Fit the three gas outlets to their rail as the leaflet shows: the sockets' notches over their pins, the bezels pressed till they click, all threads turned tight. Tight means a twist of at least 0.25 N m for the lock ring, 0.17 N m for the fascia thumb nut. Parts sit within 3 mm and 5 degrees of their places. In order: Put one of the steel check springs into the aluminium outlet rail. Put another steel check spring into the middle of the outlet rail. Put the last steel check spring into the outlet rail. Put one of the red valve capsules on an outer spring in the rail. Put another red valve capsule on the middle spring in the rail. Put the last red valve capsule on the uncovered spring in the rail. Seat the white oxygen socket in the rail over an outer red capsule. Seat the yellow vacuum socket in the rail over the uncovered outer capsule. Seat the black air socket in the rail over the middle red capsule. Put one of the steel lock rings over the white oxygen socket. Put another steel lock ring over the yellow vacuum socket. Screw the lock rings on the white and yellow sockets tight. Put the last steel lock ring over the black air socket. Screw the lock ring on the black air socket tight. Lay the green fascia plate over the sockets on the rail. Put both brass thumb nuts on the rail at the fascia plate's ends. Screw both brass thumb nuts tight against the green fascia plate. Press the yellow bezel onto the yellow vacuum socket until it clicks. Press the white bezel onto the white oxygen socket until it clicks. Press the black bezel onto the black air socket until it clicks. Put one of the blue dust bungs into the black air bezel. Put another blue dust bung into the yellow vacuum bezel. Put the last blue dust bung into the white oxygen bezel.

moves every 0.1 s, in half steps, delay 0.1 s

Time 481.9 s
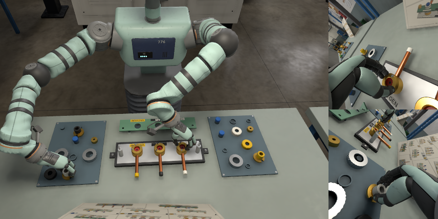C549 R421682337500600500597500477018t512524604i520554606m506556605e386638412 L521678363500600500405500531028t513480604i520441605m505439605e551599411

Lm500502500
hold
hold
L504498502
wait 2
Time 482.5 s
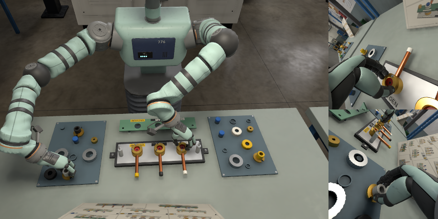C549 R421682337500600500597500477018t512524604i521554606m506556605e386638412 L521678363500600500405500531026t513480604i520441605m505442605e551599411

Lm501499501
hold
R502488503500502500500 L502490503
R502472503500504500500 L502476503
R502446503500508500500 L510456501500498500500t500505500i500494500m500494500
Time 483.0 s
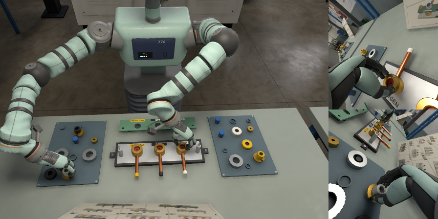C549 R421681337500600500597500476018t512524604i521554606m506556605e385638412 L521677363500600500405500531027t513480604i520441605m506441606e551598411

R505418504500514500500 L526438501500496500500t500507500i500493500m500493500
R527410510500518500500t503515495i498491497m499493497 L551442499498496501500
R558422519500518500500t504517494i498490496m499492497 L582466497500496500500
R585448525500520500500t504519494i498489497 L604486493500496500500
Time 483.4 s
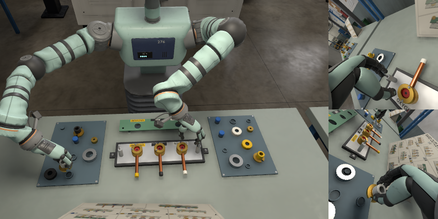C549 R426663339500600500593500464018t513525604i521554605m505556604e383629414 L532666362500600500404500528040t513487605i520435605m506434606e560591416

R603476527500520500500e505478497 L610496492500494500500
R608492528500520500500i498489497 L610500492
R607496531502522499500 L607498491500496500500
R607496531501522497500 L605496492499494498500
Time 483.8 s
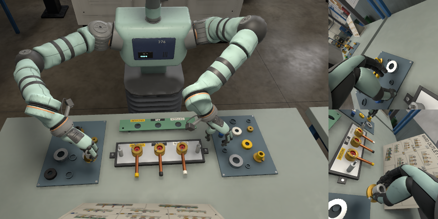C549 R446661344499600501587501451017t514525604i521554606m505555604e384625414 L553666360499600500403499525041t513487604i520435605m506434606e573592419

R609496533499520498500 L606496494499494498500
R609496533499520498500 L606498494500496500500
R609496530500520500500 L606498494500496500500
R609496530500520500500 L601500493499496498500
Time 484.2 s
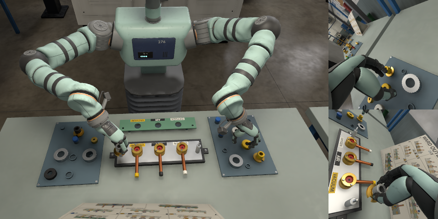C549 R470661350500600501578500437017t514525604i521554606m505555604e391622409 L576666358499600500402499521041t513487604i520435605m506434606e587595425

R607494531499522498500 L595508494499496498500
R605494530499522498500t501518494i497488496 L572516496499496498500
R605496530499520498500 L537522499
R605496530500520500500 L510518501499498498500
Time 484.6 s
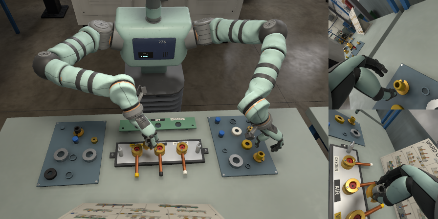C549 R494660356500600500567500426017t514525604i520554606m505555604e406618401 L594669357500600500402500518041t513487604i520435605m506434606e595599429

R605496530500522500500 L499506503
R596506528499522498500
R585524525499520498500e592498493
R561536519499516498500
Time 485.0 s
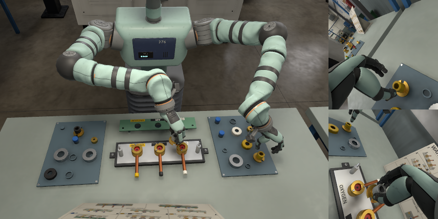C549 R519663363500600501553501415017t513525604i520554606m505555604e433614397 L595671357500600500402500518041t513487604i520435605m506434606e596601428

R525536511499512498500
R502524503499508498500
R497508502
hold
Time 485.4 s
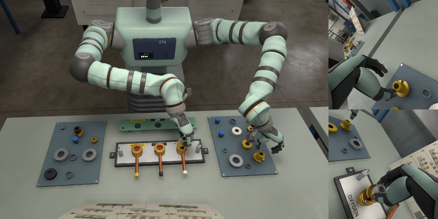C549 R522669364500600500547500412017t513525604i520554606m505555604e437616397 L595671357500600500402500518041t513487604i520435605m506434606e596601428

hold
hold
R497496502
hold
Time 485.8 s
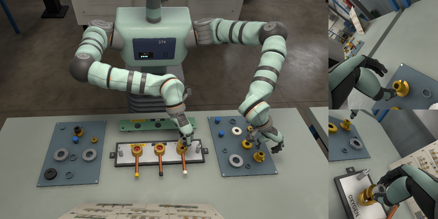C549 R522669364500600500547500412017t513525604i520554606m505555604e437616397 L595671357500600500402500518041t513487604i520435605m506434606e596601428

Rt500518494 L494496501
hold
hold
hold
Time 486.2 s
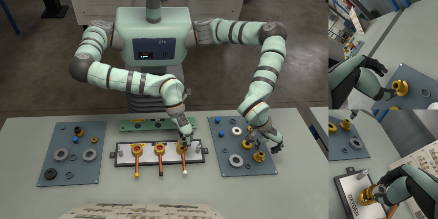C549 R522669364500600500547500412017t512525604i520554606m505556605e437616397 L595671357500600500402500518041t513487604i520435605m506434606e595601428

R497502502501502495500 L498506504
R494510501501504490500 L496518505
R494514501 L495532503
R496512500 L495542503
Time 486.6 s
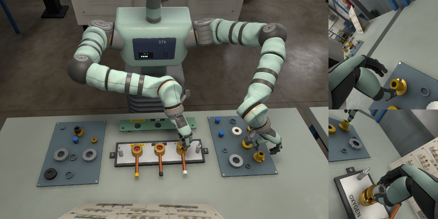C549 R522672364505600501546498411017t511525604i520554606m505556605e435619396 L594676357500600500402500518041t513487604i520435605m506434606e595603427

R497512502 L498536504
R498510504 L499522503
R498504504499498498500 L499508503
R497498502
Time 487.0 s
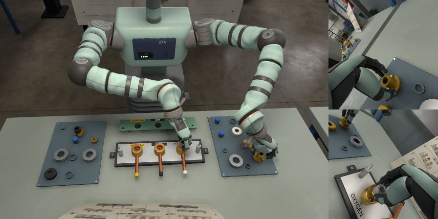C549 R522674364505600500546498411017t511525604i520554606m504556605e435620396 L595682357500600500402500518041t513487604i520435605m506434606e595606425

R497498502500498500500t503518494m501492497 L497496502
L497496502501500502500
hold
Lt500496500i500503500m500504499
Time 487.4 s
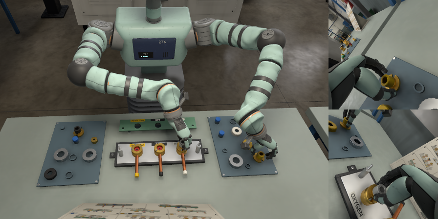C549 R522674364505600500547498412017t512525604i520554606m505556605e435620396 L594682357499600500402499518041t513487604i520435605m506434606e595606425

Lt500494500i500505500m500506499
hold
Lt500495500i500505500m500505500
Lt500496500i500505500m500504500
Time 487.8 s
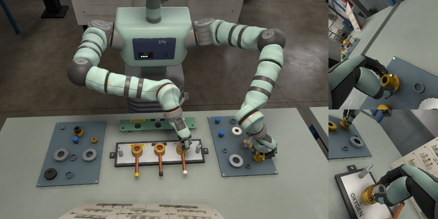C549 R522674364505600500547498412017t512525604i520554606m506556605e435620396 L594682357499600500402499518031t513482605i520439605m506439605e595606425

Lt500496500i500505500m500504500
Lt500496500i500505500m500505500
Lt500496500i500505500
Lt500496500i500505500m499500500
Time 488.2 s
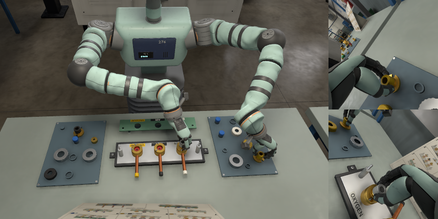C549 R522674364505600500547498412017t512525604i520554606m506556605e435620396 L594682357499600500402499518022t513478605i520445606m506444605e595606425

Lt500496499i500502499m499501499
Lt501489497i499504498m499505498
Lt501487496i499506498m500507498
Lt501489497i499505499m500505499
